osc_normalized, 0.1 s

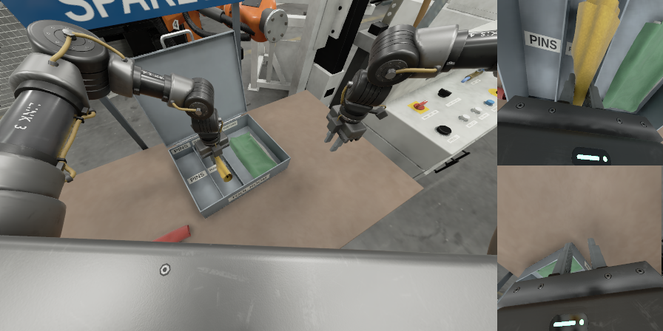R 501 -267 1042, 0 1 -100, -96 -29 -1, 30. L 500 146 924, -1 0 -100, 59 -81 -1, 19. Base. Head 2 58. Camera 120 3 1496, 53 2 -85, 4 -100 0

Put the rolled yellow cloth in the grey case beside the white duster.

[0.000, 0.000, 0.000, 0.000, 0.000, 0.000, 0.46, 0.003, 0.007, -0.061, 0.000, 0.000, 0.000, 0.83, 0.000, 0.000, 0.000, 0.000, 0.000]
